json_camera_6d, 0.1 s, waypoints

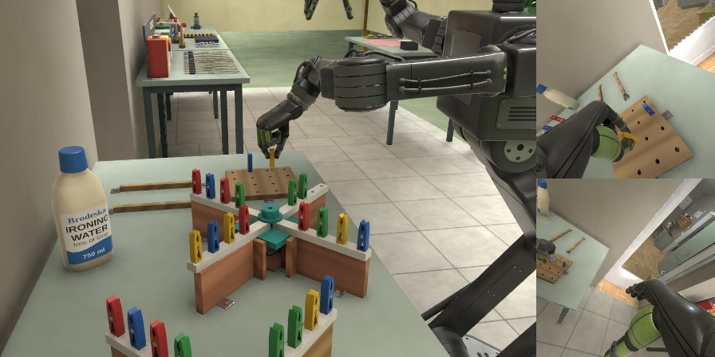R 175 -467 1369, 0 93 37, -100 0 2, 96, tips 15 -12 123, 21 106 124, 4 106 125, -13 107 122, -28 104 102. L 10 -61 1176, -1 93 38, 99 -5 14, 0, tips 15 -37 124, 16 -57 125, 7 -44 69, -10 -40 61, -21 -40 55. Base. Camera 464, 0 -93 -38
{"right": {"position": [0.175, -0.467, 1.369], "rotation": [-0.015, 0.372, -0.928, -1.000, -0.001, 0.015], "gripper": 0.096, "thumb": [0.015, -0.012, 0.123], "index": [0.021, 0.106, 0.124], "middle": [0.004, 0.106, 0.125], "ring": [-0.013, 0.107, 0.122], "little": [-0.028, 0.104, 0.102]}, "left": {"position": [0.010, -0.061, 1.176], "rotation": [-0.153, -0.375, 0.914, 0.988, -0.052, 0.144], "gripper": 0.000, "thumb": [0.015, -0.037, 0.124], "index": [0.016, -0.057, 0.125], "middle": [0.007, -0.044, 0.069], "ring": [-0.010, -0.040, 0.061], "little": [-0.021, -0.040, 0.055]}, "base": [0.000, 0.000, 0.000]}

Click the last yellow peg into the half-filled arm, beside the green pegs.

{"right": {"position": [0.175, -0.466, 1.367], "rotation": [-0.015, 0.376, -0.926, -1.000, -0.004, 0.014], "gripper": 0.096, "thumb": [0.015, -0.012, 0.123], "index": [0.021, 0.106, 0.124], "middle": [0.004, 0.106, 0.125], "ring": [-0.013, 0.107, 0.122], "little": [-0.028, 0.104, 0.102]}, "left": {"position": [0.036, -0.054, 1.087], "rotation": [0.100, -0.377, 0.921, 0.995, 0.045, -0.089], "gripper": 0.001, "thumb": [0.017, -0.054, 0.118], "index": [0.019, -0.041, 0.119], "middle": [0.007, -0.044, 0.066], "ring": [-0.010, -0.040, 0.058], "little": [-0.021, -0.040, 0.053]}, "base": [0.000, 0.000, 0.000]}
